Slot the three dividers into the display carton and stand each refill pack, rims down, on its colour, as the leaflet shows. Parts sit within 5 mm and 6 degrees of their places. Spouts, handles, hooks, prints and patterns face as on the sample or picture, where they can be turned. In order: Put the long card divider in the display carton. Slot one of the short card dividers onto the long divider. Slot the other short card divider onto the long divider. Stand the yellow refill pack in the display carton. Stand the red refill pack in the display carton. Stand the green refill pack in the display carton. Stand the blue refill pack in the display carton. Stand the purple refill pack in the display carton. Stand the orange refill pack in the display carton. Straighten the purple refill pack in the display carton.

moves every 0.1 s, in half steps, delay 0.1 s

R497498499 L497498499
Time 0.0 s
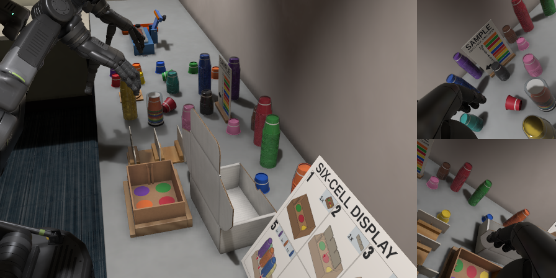C532 R441612488500600500600500509096t515488623i521606624m504606625r487607622l472604602e395598418 L429627597500600500400500490096t515512623i521394624m504394625r487393622l472396602e366613653

R496492498 L497492499
R494478499e512498504 L494478499e511500498
R492462498501500497500e516490506 L493462497501500497500e515490497
R492450498e512476507 L492448498e513478494
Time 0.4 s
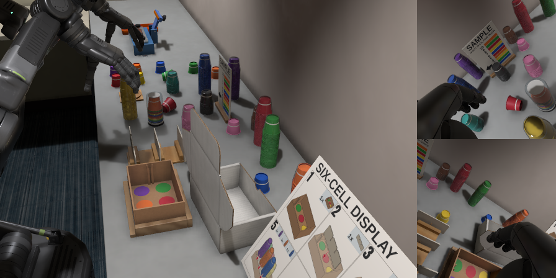C532 R441608488500600500600500509096t515488623i521606624m504606625r487607622l472604602e397597419 L429623596500600500400500490096t515512623i521394624m504394625r487393622l472396602e367613652

R492442498e507466510 L494440499e513470491
R496440501e506462513 L496440498e512466489
R500444500e502460511 L500446500e508462490
R502452499e497460507 L500452500e500462493
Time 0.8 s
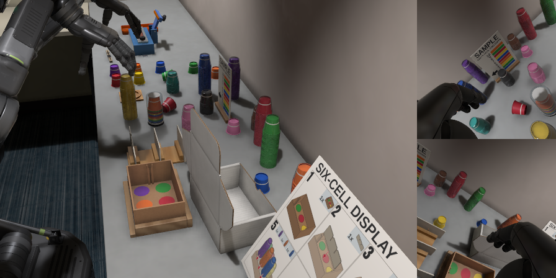C532 R440596488501600500600499509096t515488623i521606624m504606625r487607622l472604602e397590421 L428611596501600500400501490096t515512623i521394624m504394625r487393622l472396602e369606651

R499454498e493460504 L499454498e498462494
R497456499e496462505 L499454498e500466493
R500452500e496460505 L499452498e502466492
R502454499e496460505 L500452500e502464492
